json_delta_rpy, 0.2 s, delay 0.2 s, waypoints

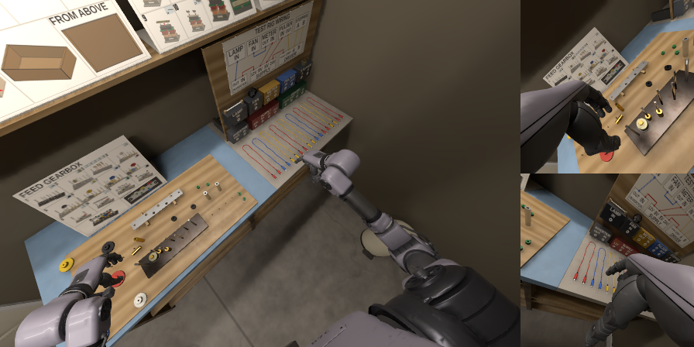R 441 -389 205, 0 1 -100, 100 0 0, 72, tips 15 -13 123, 26 105 124, 5 44 74, -11 40 66, -27 37 60. L 441 389 207, 0 1 -100, -100 0 0, 44, tips 15 -18 124, 23 -76 126, 5 -76 125, -13 -76 122, -34 -77 109. Base. Head -29 62. Camera 216 -32 871, 41 -23 -88, -49 -87 0

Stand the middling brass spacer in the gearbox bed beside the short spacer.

{"right": {"position": {"x": 3.5, "y": -2.0, "z": -6.0}, "rotation": {"roll": -2.9, "pitch": 1.0, "yaw": -3.0}, "grip": 0.62, "thumb": {"thumb_x": 0.1, "thumb_y": 8.8, "thumb_z": 1.3}, "index": {"index_x": -1.2, "index_y": -12.5, "index_z": 1.4}, "middle": {"middle_x": 0.0, "middle_y": 0.1, "middle_z": -0.3}, "ring": {"ring_x": 0.1, "ring_y": 0.0, "ring_z": -0.3}, "little": {"little_x": 0.4, "little_y": 0.1, "little_z": -0.3}}, "left": {"position": {"x": -0.6, "y": 0.5, "z": 0.9}, "thumb": {"thumb_x": -0.4, "thumb_y": 0.7, "thumb_z": -0.1}, "index": {"index_x": 0.4, "index_y": 0.1, "index_z": 0.0}, "middle": {"middle_x": 0.0, "middle_y": 0.1, "middle_z": 0.0}, "ring": {"ring_x": -0.3, "ring_y": 0.2, "ring_z": 0.0}, "little": {"little_x": -0.4, "little_y": -0.6, "little_z": 0.2}}, "base": {"forward": -0.1, "left": 0.5, "turn_left": 0.0}, "head": {"pan": 0.1, "tilt": -0.1}}
